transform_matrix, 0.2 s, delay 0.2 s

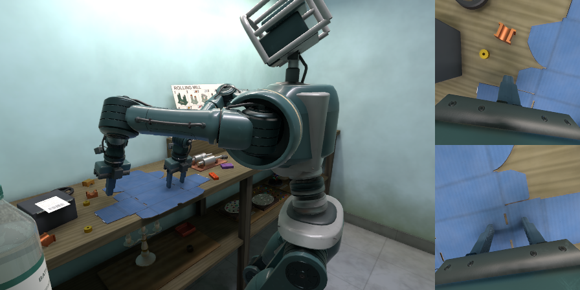R 482 -25 17, 26 -7 -96, -25 -97 0, 60. L 612 199 42, 25 8 -96, -25 -96 -14, 0. Base. Camera -116 735 449, 45 -85 -27, -89 -46 0
right matrix: 0.933 -0.255 0.255 0.482 -0.246 -0.967 -0.066 -0.025 0.264 -0.001 -0.965 0.017; gripper: 0.060
left matrix: 0.936 -0.247 0.250 0.612 -0.274 -0.958 0.081 0.199 0.220 -0.144 -0.965 0.042; gripper: 0.000
base: 0.000 0.000 0.000

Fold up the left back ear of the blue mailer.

right matrix: 0.936 -0.253 0.244 0.482 -0.245 -0.967 -0.066 -0.025 0.252 0.002 -0.968 0.013
left matrix: 0.936 -0.247 0.249 0.614 -0.275 -0.958 0.081 0.195 0.219 -0.144 -0.965 0.010; gripper: 0.001
